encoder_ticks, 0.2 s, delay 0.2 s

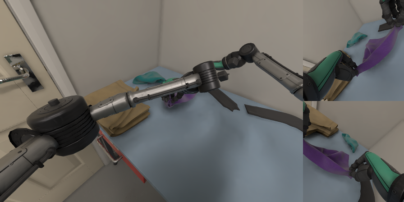R joints 87 49 -60 59 103 -64 -37, 687 -312 913, 7 17 -98, 76 63 16, 0, tips 15 37 125, 21 52 126, 9 52 126, -13 47 121, -28 49 109. L joints 91 -9 -77 74 27 -105 87, 564 -136 909, 14 9 -99, -94 -30 -17, 2, tips 16 -37 125, 21 -54 126, 3 -54 126, -12 -47 121, -27 -49 109. Torso joints 173. Base. Head -5 28. Camera 186 -8 1225, 76 -8 -65, -9 -100 2
3035,2611,1360,2724,3219,1324,1621,0,15,37,125,21,52,126,9,52,126,-13,47,121,-28,49,109,3081,1941,1169,2887,2355,853,3033,2,16,-37,125,21,-54,126,3,-54,126,-12,-47,121,-27,-49,109,173,0,0,2048,1991,2366

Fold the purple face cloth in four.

3032,2715,1385,2879,3222,1360,1723,0,22,83,97,18,25,112,5,40,119,-13,47,122,-28,50,109,3196,1967,1120,2946,2451,849,3041,0,22,-80,99,18,-27,113,5,-40,118,-12,-47,121,-27,-49,109,172,0,0,2048,1992,2367
